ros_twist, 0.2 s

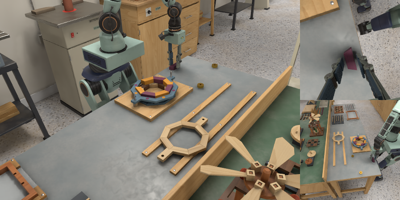R 284 206 35, 0 0 -100, -100 0 0, 38. Base. Camera 1081 -785 662, -59 58 -56, 73 68 -5

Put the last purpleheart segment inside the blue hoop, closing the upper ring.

twist: {linear: {x: -0.002, y: 0.000, z: 0.001}, angular: {x: -0.01, y: -0.02, z: 0.00}}
gripper: {position: 0.013}
cmd_vel: {linear: {x: 0.000, y: 0.000}, angular: {z: 0.00}}
